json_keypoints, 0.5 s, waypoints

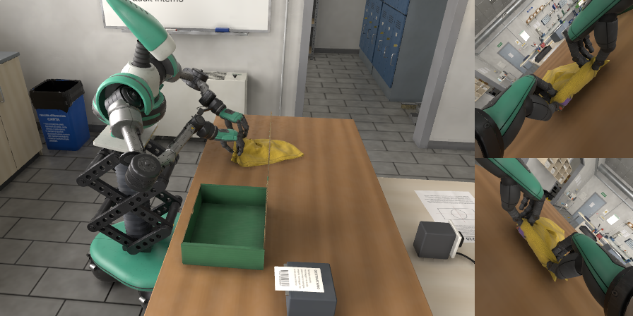R 446 -65 837, 31 12 -94, 86 38 33, 3, tips 18 40 123, 21 58 126, 4 58 125, -12 55 122, -28 56 110. L 455 61 838, 33 -11 -94, -86 38 -35, 0, tips 15 -46 121, 24 -58 126, 3 -58 125, -12 -55 121, -29 -57 109. Base. Camera 568 -1455 1597, -7 87 -49, 100 8 1
{"right": {"points": [409.7, -79.6, 950.2, 436.5, -69.4, 833.1, 456.4, -60.6, 840.7], "thumb": [17.6, 39.9, 123.4], "index": [21.0, 58.4, 125.7], "middle": [3.9, 57.5, 125.5], "ring": [-12.4, 54.7, 121.8], "little": [-27.9, 56.5, 109.6]}, "left": {"points": [415.2, 74.5, 950.5, 446.2, 65.0, 834.5, 463.3, 57.4, 841.4], "thumb": [14.5, -45.9, 120.9], "index": [24.3, -57.6, 125.6], "middle": [3.4, -57.8, 125.1], "ring": [-12.3, -55.3, 121.3], "little": [-28.5, -56.6, 109.4]}, "base": [0.0, 0.0, 0.000]}

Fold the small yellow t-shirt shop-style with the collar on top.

{"right": {"points": [411.8, -79.7, 953.4, 427.1, -72.9, 832.7, 463.8, -56.9, 845.6], "thumb": [14.8, 26.2, 124.6], "index": [20.9, 66.5, 126.0], "middle": [4.1, 67.4, 125.7], "ring": [-12.4, 67.2, 121.6], "little": [-27.8, 69.2, 109.5]}, "left": {"points": [417.0, 74.9, 954.1, 434.2, 69.6, 833.6, 470.7, 53.6, 846.8], "thumb": [14.7, -26.5, 124.5], "index": [20.4, -67.2, 125.7], "middle": [4.2, -67.5, 125.0], "ring": [-12.3, -67.0, 121.3], "little": [-27.7, -69.5, 109.4]}, "base": [0.0, 0.1, 0.000]}
